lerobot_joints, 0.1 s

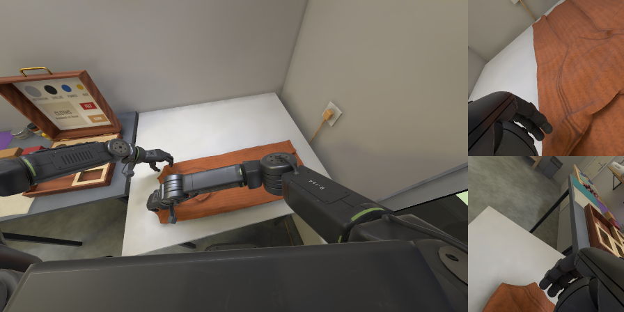R joints 55 -9 -99 83 -134 47 -165, 298 253 840, 0 1 -100, 7 100 1, 40, tips 13 13 105, 18 65 106, 3 65 106, -11 66 102, -24 68 92. L joints 77 62 -114 89 126 -29 -67, 480 286 838, -1 -1 -100, -46 89 0, 39, tips 13 -13 104, 17 -65 105, 3 -65 105, -11 -66 103, -23 -68 92. Torso joints 781. Base. Head -3 56. Camera 124 -1 1438, 55 -3 -83, -5 -100 0
{"right_j1.pos": 54.6, "right_j2.pos": -8.6, "right_j3.pos": -98.8, "right_j4.pos": 83.4, "right_j5.pos": -133.6, "right_j6.pos": 47.4, "right_j7.pos": -165.3, "right_grip.pos": 49, "right_thumb_x.pos": 12.9, "right_thumb_y.pos": 13.2, "right_thumb_z.pos": 104.6, "right_index_x.pos": 17.6, "right_index_y.pos": 65.4, "right_index_z.pos": 105.6, "right_middle_x.pos": 3.3, "right_middle_y.pos": 65.3, "right_middle_z.pos": 105.5, "right_ring_x.pos": -10.7, "right_ring_y.pos": 66.0, "right_ring_z.pos": 101.9, "right_little_x.pos": -23.6, "right_little_y.pos": 67.5, "right_little_z.pos": 92.1, "left_j1.pos": 76.5, "left_j2.pos": 62.3, "left_j3.pos": -114.1, "left_j4.pos": 88.9, "left_j5.pos": 126.5, "left_j6.pos": -28.6, "left_j7.pos": -66.6, "left_grip.pos": 49, "left_thumb_x.pos": 12.7, "left_thumb_y.pos": -13.4, "left_thumb_z.pos": 104.5, "left_index_x.pos": 17.4, "left_index_y.pos": -65.0, "left_index_z.pos": 105.1, "left_middle_x.pos": 3.4, "left_middle_y.pos": -65.5, "left_middle_z.pos": 105.2, "left_ring_x.pos": -10.9, "left_ring_y.pos": -66.2, "left_ring_z.pos": 102.6, "left_little_x.pos": -23.2, "left_little_y.pos": -67.8, "left_little_z.pos": 92.0, "t1.pos": 780.7, "forward.pos": 0.0, "left.pos": 0.0, "turn_left.pos": 0.0, "pan.pos": -3.0, "tilt.pos": 56.1}

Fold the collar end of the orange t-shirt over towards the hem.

{"right_j1.pos": 52.8, "right_j2.pos": -9.1, "right_j3.pos": -100.3, "right_j4.pos": 79.9, "right_j5.pos": -134.2, "right_j6.pos": 44.4, "right_j7.pos": -166.6, "right_grip.pos": 49, "right_thumb_x.pos": 13.0, "right_thumb_y.pos": 12.9, "right_thumb_z.pos": 104.6, "right_index_x.pos": 17.6, "right_index_y.pos": 65.4, "right_index_z.pos": 105.1, "right_middle_x.pos": 3.3, "right_middle_y.pos": 65.7, "right_middle_z.pos": 105.4, "right_ring_x.pos": -10.7, "right_ring_y.pos": 65.8, "right_ring_z.pos": 101.9, "right_little_x.pos": -23.6, "right_little_y.pos": 67.4, "right_little_z.pos": 92.1, "left_j1.pos": 72.3, "left_j2.pos": 60.5, "left_j3.pos": -112.2, "left_j4.pos": 85.9, "left_j5.pos": 128.2, "left_j6.pos": -27.3, "left_j7.pos": -69.9, "left_grip.pos": 49, "left_thumb_x.pos": 12.7, "left_thumb_y.pos": -13.2, "left_thumb_z.pos": 104.1, "left_index_x.pos": 17.8, "left_index_y.pos": -65.2, "left_index_z.pos": 105.1, "left_middle_x.pos": 3.4, "left_middle_y.pos": -65.1, "left_middle_z.pos": 105.3, "left_ring_x.pos": -10.9, "left_ring_y.pos": -66.0, "left_ring_z.pos": 102.5, "left_little_x.pos": -23.1, "left_little_y.pos": -67.7, "left_little_z.pos": 92.2, "t1.pos": 780.7, "forward.pos": -0.1, "left.pos": 0.0, "turn_left.pos": 0.0, "pan.pos": -3.0, "tilt.pos": 56.1}
